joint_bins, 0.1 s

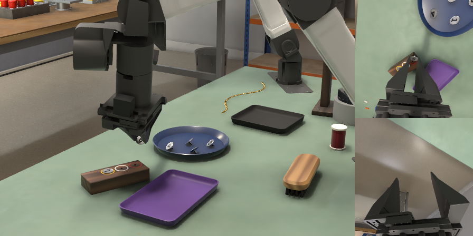R joints 0 26 74 81 89 3, 398 -294 119, -1 2 -100, 5 100 2, 75. L joints 3 37 70 70 81 69, 485 208 68, 6 -16 -99, -90 41 -12, 17. Camera 535 1170 448, -11 -93 -34, -99 12 -1

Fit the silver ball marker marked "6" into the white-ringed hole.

128 128 128 128 128 128 255 122 130 128 121 130 136 25
